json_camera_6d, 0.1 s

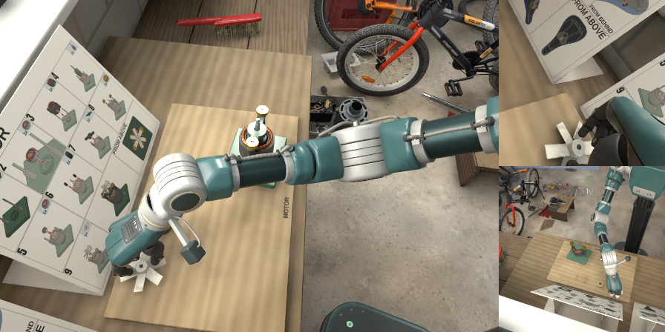R -198 183 699, -3 57 82, -90 34 -26, 20, tips 15 23 124, 15 71 125, 6 44 74, -10 40 66, -21 39 60. Camera 721, 3 -56 -83
{"arm": {"position": [-0.198, 0.183, 0.699], "rotation": [0.426, 0.752, -0.503, -0.904, 0.337, -0.261], "gripper": 0.020, "thumb": [0.015, 0.023, 0.124], "index": [0.015, 0.071, 0.125], "middle": [0.006, 0.044, 0.074], "ring": [-0.010, 0.040, 0.066], "little": [-0.021, 0.039, 0.060]}}

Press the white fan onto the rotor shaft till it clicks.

{"arm": {"position": [-0.198, 0.184, 0.699], "rotation": [0.426, 0.752, -0.503, -0.904, 0.338, -0.261], "gripper": 0.014, "thumb": [0.015, 0.027, 0.124], "index": [0.015, 0.068, 0.125], "middle": [0.006, 0.043, 0.074], "ring": [-0.010, 0.040, 0.066], "little": [-0.021, 0.039, 0.059]}}
